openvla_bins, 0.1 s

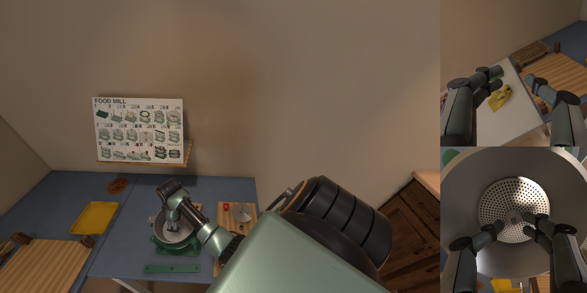R -193 341 747, -5 78 63, -10 62 -78, 26, tips 0 -22 145, 12 21 147, -12 21 146. L -585 443 298, -91 11 40, 36 -25 90, 32, tips 0 25 145, 12 -24 147, -12 -24 147. Base. Head -48 40. Camera 896, 0 -77 -64

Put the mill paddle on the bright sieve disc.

134 119 125 130 140 136 53 128 128 128 128 128 128 128 128 128 128 128 128 128 128 128 66 128 128 128 128 128 128 128 128 128 128 128 128 128 128
